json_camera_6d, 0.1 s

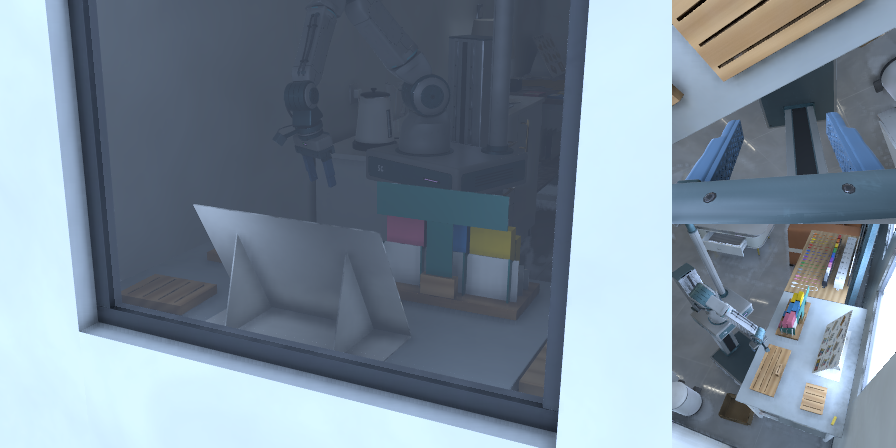R -35 -115 2192, 22 88 42, -59 -22 78, 72. Base. Camera 1507, -1 -96 -29
{"arm": {"position": [-0.035, -0.115, 2.192], "rotation": [-0.780, 0.418, -0.466, -0.586, -0.223, 0.780], "gripper": 0.072}, "base": [0.000, 0.000, 0.000]}

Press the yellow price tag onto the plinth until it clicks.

{"arm": {"position": [-0.034, -0.115, 2.191], "rotation": [-0.779, 0.418, -0.467, -0.586, -0.224, 0.779], "gripper": 0.072}, "base": [0.001, 0.000, -0.012]}
